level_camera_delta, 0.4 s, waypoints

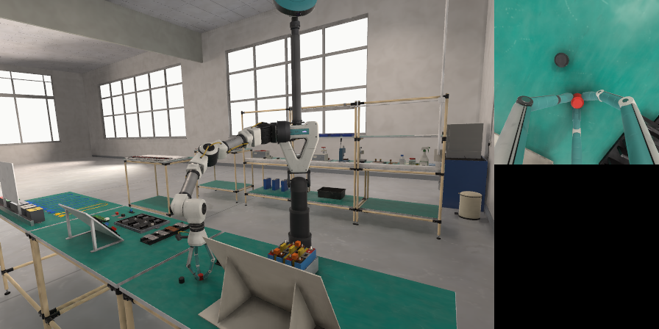R -220 607 1043, 0 100 0, 59 0 81, 18, tips 0 -14 199, 14 8 199, -14 8 199. Base. Camera 622, -1 14 99, 100 4 0

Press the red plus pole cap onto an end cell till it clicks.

R558423504500501500485t500504499i494496498m506497498 B500500500
